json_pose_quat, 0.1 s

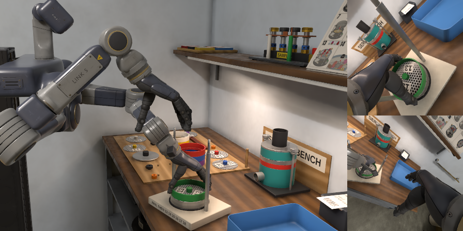R 339 -431 355, 0 0 -100, 100 0 0, 96, tips 15 -12 123, 21 106 124, 4 106 125, -13 107 122, -28 104 102. L 481 -230 73, 0 0 -100, -100 1 0, 96, tips 15 20 119, 21 -113 120, 4 -113 122, -12 -109 121, -28 -105 102. Base. Camera 152 -1256 589, 25 94 -24, 97 -25 2
{"right": {"position": [0.339, -0.431, 0.355], "rotation": [0.001, -0.708, -0.706, 0.000], "gripper": 0.096, "thumb": [0.015, -0.012, 0.123], "index": [0.021, 0.106, 0.124], "middle": [0.004, 0.106, 0.125], "ring": [-0.013, 0.107, 0.122], "little": [-0.028, 0.104, 0.102]}, "left": {"position": [0.481, -0.230, 0.073], "rotation": [0.003, 0.704, -0.710, 0.000], "gripper": 0.096, "thumb": [0.015, 0.020, 0.119], "index": [0.021, -0.113, 0.120], "middle": [0.004, -0.113, 0.122], "ring": [-0.012, -0.109, 0.121], "little": [-0.028, -0.105, 0.102]}, "base": [0.000, 0.000, 0.000]}

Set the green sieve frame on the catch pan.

{"left": {"rotation": [-0.001, 0.707, -0.707, 0.000], "thumb": [0.014, 0.021, 0.119], "middle": [0.004, -0.114, 0.122], "ring": [-0.012, -0.110, 0.121]}}
